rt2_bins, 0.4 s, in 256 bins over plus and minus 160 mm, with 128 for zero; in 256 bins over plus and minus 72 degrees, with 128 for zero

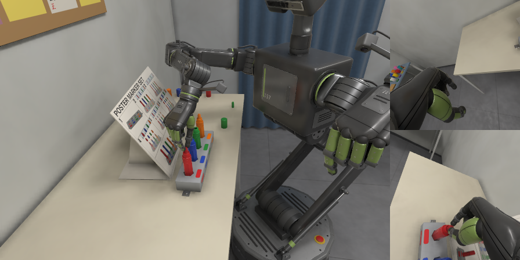R 482 36 151, 1 7 -100, 92 39 4, 0, tips 15 37 124, 16 56 125, 6 44 65, -10 41 57, -22 41 52. L 341 431 300, -1 0 -100, -100 9 0, 27, tips 15 -17 125, 15 -75 125, 6 -44 74, -10 -41 66, -21 -39 59. Base. Camera 700 627 599, -34 -78 -53, -89 44 -8

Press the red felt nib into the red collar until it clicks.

0 127 128 133 128 128 128 255 128 128 128 128 128 128 128 128 127 128 128 128 128 129 127 128 128 128 128 128 128 183 128 128 128 128 128 128 128 128 128 128 128 128 128 128 128 128 128 128
